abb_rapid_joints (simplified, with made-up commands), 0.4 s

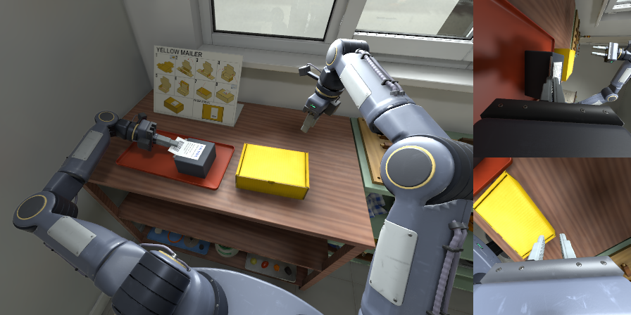R joints -24 50 -1 41 -12 90 -42, 601 -33 190, 6 13 -99, 90 -43 0, 30. L joints -99 -69 -87 69 -23 90 2, 469 405 91, 24 -90 -37, 1 -38 93, 2. Torso joints 385. Base. Head 18 48. Camera 48 27 597, 63 21 -74, 32 -95 0
T_ROB_R: MoveAbsJ [-23.5,49.8,-1.0,41.3,-12.3,90.3,-42.0], v10, fine, tool0;
T_ROB_R: g_MoveTo 30.4;
T_ROB_L: MoveAbsJ [-99.3,-69.3,-86.8,68.5,-23.4,90.4,1.7], v10, fine, tool0;
T_ROB_L: g_MoveTo 1.6;
Set_torso [385.0];
Set_base [0.0,0.0,0.0];
Set_head [18.5,47.9];

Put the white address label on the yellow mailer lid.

T_ROB_L: MoveAbsJ [-99.4,-68.3,-86.5,68.6,-23.5,90.5,2.0], v20, fine, tool0;
T_ROB_L: g_MoveTo 0.0;
Set_head [18.3,47.9];
